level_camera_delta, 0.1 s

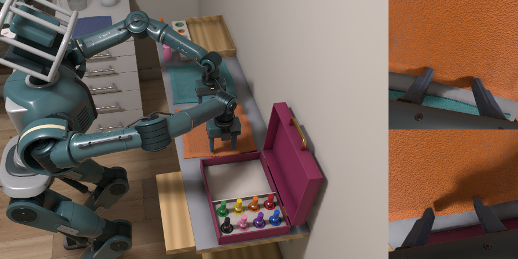R 93 1081 1001, 0 100 1, 99 -1 17, 65. L 55 1085 1222, 0 100 0, -98 0 -18, 65. Base. Camera 1910, 0 70 71, 100 1 0

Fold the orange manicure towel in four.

R499503500500500500500 L500502500500500500500 B500500500
